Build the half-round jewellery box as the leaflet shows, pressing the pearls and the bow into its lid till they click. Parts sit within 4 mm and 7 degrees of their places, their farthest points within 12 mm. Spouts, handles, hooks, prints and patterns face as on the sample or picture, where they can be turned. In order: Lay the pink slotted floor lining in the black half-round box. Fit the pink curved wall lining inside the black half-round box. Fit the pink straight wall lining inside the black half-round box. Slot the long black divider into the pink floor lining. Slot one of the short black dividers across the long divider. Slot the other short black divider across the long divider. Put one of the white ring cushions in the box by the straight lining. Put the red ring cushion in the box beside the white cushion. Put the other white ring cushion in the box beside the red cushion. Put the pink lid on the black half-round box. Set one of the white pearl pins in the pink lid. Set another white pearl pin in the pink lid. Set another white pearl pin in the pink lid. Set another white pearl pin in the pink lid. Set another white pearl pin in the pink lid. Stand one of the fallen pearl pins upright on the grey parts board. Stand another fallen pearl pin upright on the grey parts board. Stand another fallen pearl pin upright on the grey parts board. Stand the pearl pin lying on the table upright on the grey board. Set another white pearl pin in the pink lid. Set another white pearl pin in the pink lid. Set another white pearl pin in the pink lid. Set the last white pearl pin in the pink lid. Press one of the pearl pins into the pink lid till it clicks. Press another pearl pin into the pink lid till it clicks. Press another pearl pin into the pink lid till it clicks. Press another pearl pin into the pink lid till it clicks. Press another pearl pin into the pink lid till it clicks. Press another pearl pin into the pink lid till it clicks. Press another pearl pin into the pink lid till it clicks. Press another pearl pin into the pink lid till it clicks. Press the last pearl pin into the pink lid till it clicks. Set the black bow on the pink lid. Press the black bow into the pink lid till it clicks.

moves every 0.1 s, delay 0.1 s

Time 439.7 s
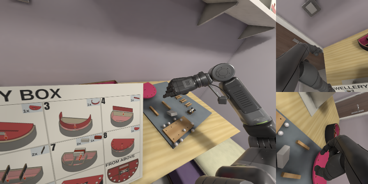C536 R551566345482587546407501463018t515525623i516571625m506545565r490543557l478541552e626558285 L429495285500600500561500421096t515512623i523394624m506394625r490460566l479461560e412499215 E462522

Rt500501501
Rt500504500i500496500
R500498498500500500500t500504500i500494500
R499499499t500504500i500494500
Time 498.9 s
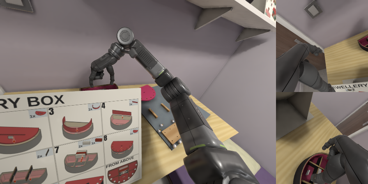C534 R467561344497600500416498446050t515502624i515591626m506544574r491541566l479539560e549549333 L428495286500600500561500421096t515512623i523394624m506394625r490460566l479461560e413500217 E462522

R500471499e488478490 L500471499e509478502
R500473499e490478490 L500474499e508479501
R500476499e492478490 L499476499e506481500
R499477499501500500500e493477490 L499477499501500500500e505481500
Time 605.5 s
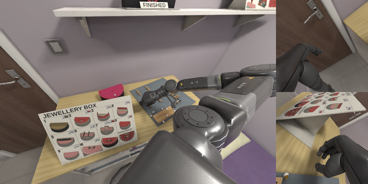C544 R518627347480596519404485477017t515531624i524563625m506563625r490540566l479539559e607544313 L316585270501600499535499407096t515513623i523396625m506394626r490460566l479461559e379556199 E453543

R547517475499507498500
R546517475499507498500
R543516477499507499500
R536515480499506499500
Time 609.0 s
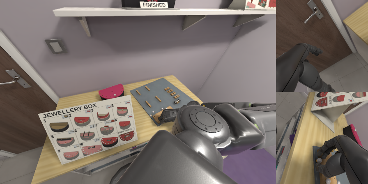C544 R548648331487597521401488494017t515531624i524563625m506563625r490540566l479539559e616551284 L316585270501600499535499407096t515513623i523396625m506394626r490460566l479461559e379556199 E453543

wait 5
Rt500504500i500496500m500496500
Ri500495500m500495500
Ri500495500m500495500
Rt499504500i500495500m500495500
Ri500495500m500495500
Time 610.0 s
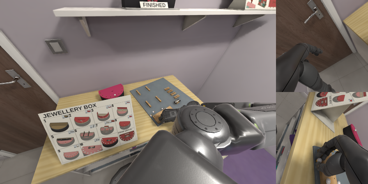C544 R548648331487597521401488494009t516534624i524558625m506559625r490540566l479539559e616551284 L316585270501600499535499407096t515513623i523396625m506394626r490460566l479461559e379556199 E453543

Rt500499500i500495500m501500500
Rt500502499i499499499m500498499
Rt501507498i499498499m500496498r500500499l500500499
Ri499500499r500500497l500500497
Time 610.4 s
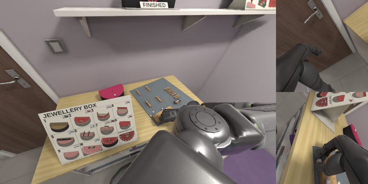C544 R548648331487597521401488494007t515533625i524554626m506557626r490540566l479539559e616551284 L316585270501600499535499407096t515513623i523396625m506394626r490460566l479461559e379556199 E453543

Ri500499500m500497499
Ri500498499r500500497
Rr500500497l500501498
Rm500496498r500501498
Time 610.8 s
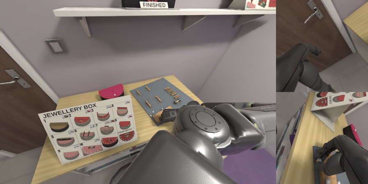C544 R548648331487597521401488494006t515535624i524555626m506557626r490540563l479539557e616551284 L316585270501600499535499407096t515513623i523396625m506394626r490460566l479461559e379556199 E453543

hold
hold
Rr500501499l500500499
R500499500
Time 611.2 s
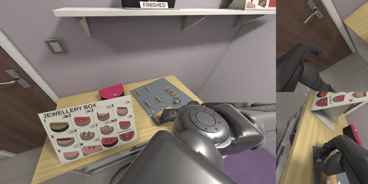C544 R548648331487597521401488494006t515535624i524555625m507557626r490541561l478540555e616551284 L316585270501600499535499407096t515513623i523396625m506394626r490460566l479461559e379556199 E453543

R500495500
R498489501
R493482503500499500500
R485478507500497500500i499499500r500500499e498488510
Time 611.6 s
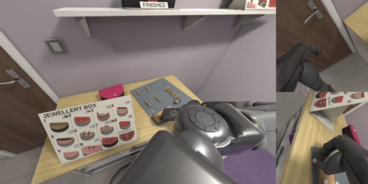C544 R548645331487597521401488494000t516540623i524553625m506553624r490541560l478540554e616549284 L316585270501600499535499407096t515513623i523396625m506394626r490460566l479461559e379556199 E453543

R471478513500494501500t499498501i500500501m500499501r500499506l501499505
R459479519500491501500t499500501i500497501m500497501
R453479522500490501500t499501501
R451479522501490501500t500503501
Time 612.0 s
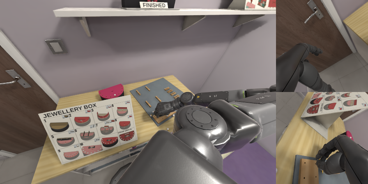C544 R535636337484597519402487485000t515540624i524552626m506552625r490540565l479539559e614545295 L316585270500600499536499407096t515513623i523396625m506394626r490460566l479461559e378556199 E453543

R451479522501490501500t500501500e481502546
R463484516501492501500t500505499i499497499m500497499r500500499l500500499
Rt501507497i499496498m500496498r500500497l500500497
Rt500504499i499497499m500497499
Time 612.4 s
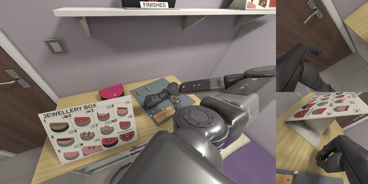C544 R518629344481597518405486473000t515541624i524550626m507550625r490540565l479539559e607544312 L316585270501600499536499407096t515513623i523396625m506394626r490460566l479461559e379556199 E453543

R501499499m499498499r500500497
R500499499500500500500r500500497l500501498
Ri500498499r500501498
hold
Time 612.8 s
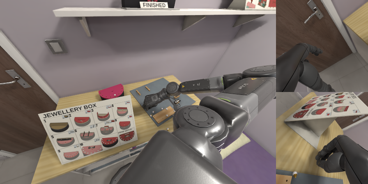C544 R518629344481597518405486473000t515541625i523550626m506550625r490540561l479540556e607545313 L316585270501600499535499407096t515513623i523396625m506394626r490460566l479461559e379556199 E453543

hold
hold
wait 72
R504496499t500502499i499499500m500500499
R510492499499501499500t500497499i500505500m501505500r499500502l500500502
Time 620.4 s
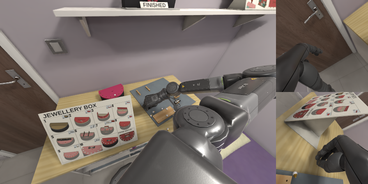C544 R518629344481597518405486472000t515541624i524550625m506550625r490541561l478540555e607545313 L316585270501600499535499407096t515513623i523396625m506394626r490460566l479461559e379556199 E453543

R520487498498501498500t500492500i500511501m501511500r499500503
R528484497497501497500t500490500i501513500m500511500
R537480496496502496500i500509500r500500502l500500502
R545479496495502495500r500500502e511488463
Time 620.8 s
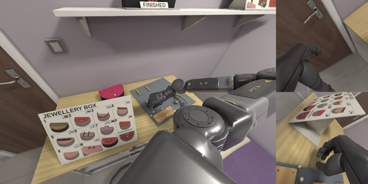C544 R528624344484598515404488474013t515533624i524561626m506561625r490541564l478540557e610542306 L316585270501600499535499407096t515513623i523396625m506394626r490460566l479461559e379556199 E453543

R551481495494502494500e510489462
R554484496494502494500l501499501e507490466
R553486496494502494500r500499501e504488471
R551487496494503494500e502489475
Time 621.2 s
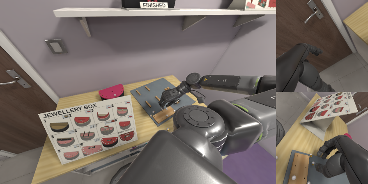C544 R549617342492599508403494478017t515531624i524563625m506562625r490541565l478540559e614537291 L316585270501600499535499407096t515513623i523396625m506394626r490460566l479461559e379556199 E453543

R545489496494502495500
R537491497495502496500
R526493498497501497500
R517495499498501498500
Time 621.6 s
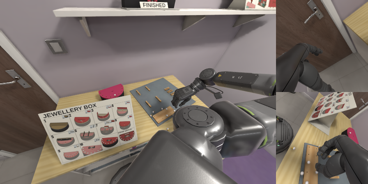C544 R566613340498600501402499481017t515531624i524563625m506562625r490540566l479539559e614533283 L316585270501600499535499407096t515513623i523396625m506394626r490460566l479461559e379556199 E453543

R508498499
R502499500
hold
hold
hold
